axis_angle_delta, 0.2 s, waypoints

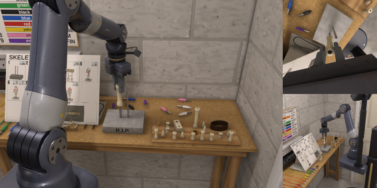R 501 -31 179, -1 0 -100, -52 -86 1, 25. Base. Camera -329 -404 674, 82 28 -50, 31 -95 -1

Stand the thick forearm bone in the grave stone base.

position: -0.1 0.0 -3.0; rotation: 0.50 -0.87 0.00 0.2; gripper: 0.0
base: 0.0 0.0 0.0
